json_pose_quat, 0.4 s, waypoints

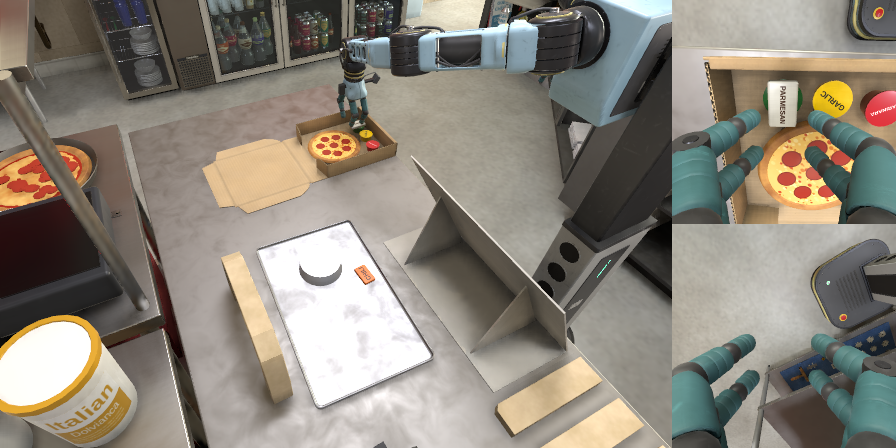R 383 -216 162, 0 0 -100, -87 50 0, 46, tips 19 -31 131, 19 31 131, -19 31 131, -19 -31 131. L 571 376 63, 0 0 -100, -100 -1 0, 39, tips 18 28 131, 19 -28 131, -19 -27 131, -19 27 131. Base. Camera -440 944 811, 61 -31 -73, -45 -89 0
{"right": {"position": [0.383, -0.216, 0.162], "rotation": [0.002, -0.502, 0.865, 0.000], "gripper": 0.046, "thumb": [0.019, -0.031, 0.131], "index": [0.019, 0.031, 0.131], "middle": [-0.019, 0.031, 0.131], "ring": [-0.019, -0.031, 0.131]}, "left": {"position": [0.571, 0.376, 0.063], "rotation": [0.001, -0.712, 0.702, -0.001], "gripper": 0.039, "thumb": [0.018, 0.028, 0.131], "index": [0.019, -0.028, 0.131], "middle": [-0.019, -0.027, 0.131], "ring": [-0.019, 0.027, 0.131]}, "base": [0.000, 0.000, 0.000]}

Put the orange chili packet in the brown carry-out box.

{"right": {"position": [0.382, -0.216, 0.162], "thumb": [0.019, -0.032, 0.131], "index": [0.019, 0.030, 0.131], "ring": [-0.019, -0.030, 0.131]}, "left": {"position": [0.466, 0.469, 0.119], "rotation": [0.000, -0.825, 0.566, 0.002], "index": [0.019, -0.027, 0.132], "ring": [-0.019, 0.028, 0.131]}, "base": [0.000, 0.000, -0.001]}
